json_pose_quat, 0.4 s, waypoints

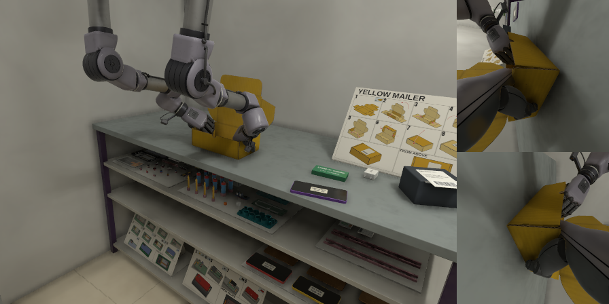R 405 -114 19, 71 -5 -71, 4 100 -3, 6, tips 14 35 124, 21 56 123, 5 57 124, -12 57 122, -30 57 109. L 397 117 32, 66 6 -75, -6 100 3, 4, tips 13 -47 122, 22 -65 124, 5 -66 124, -13 -66 121, -33 -69 109. Base. Camera -542 -696 406, 76 55 -34, 60 -80 3
{"right": {"position": [0.405, -0.114, 0.019], "rotation": [0.383, 0.013, 0.924, -0.020], "gripper": 0.006, "thumb": [0.014, 0.035, 0.124], "index": [0.021, 0.056, 0.123], "middle": [0.005, 0.057, 0.124], "ring": [-0.012, 0.057, 0.122], "little": [-0.030, 0.057, 0.109]}, "left": {"position": [0.397, 0.117, 0.032], "rotation": [0.356, -0.020, 0.934, 0.026], "gripper": 0.004, "thumb": [0.013, -0.047, 0.122], "index": [0.022, -0.065, 0.124], "middle": [0.005, -0.066, 0.124], "ring": [-0.013, -0.066, 0.121], "little": [-0.033, -0.069, 0.109]}, "base": [0.000, 0.000, 0.000]}

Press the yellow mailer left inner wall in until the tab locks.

{"right": {"position": [0.401, -0.113, 0.006], "rotation": [0.400, 0.008, 0.916, -0.020], "gripper": 0.000, "thumb": [0.016, 0.046, 0.120], "middle": [0.005, 0.056, 0.124], "ring": [-0.012, 0.056, 0.121], "little": [-0.030, 0.055, 0.109]}, "left": {"position": [0.394, 0.112, 0.032], "rotation": [0.359, -0.020, 0.933, 0.021], "gripper": 0.000, "thumb": [0.021, -0.082, 0.100], "index": [0.022, -0.056, 0.122], "middle": [0.005, -0.060, 0.122], "ring": [-0.012, -0.064, 0.120], "little": [-0.033, -0.067, 0.109]}}
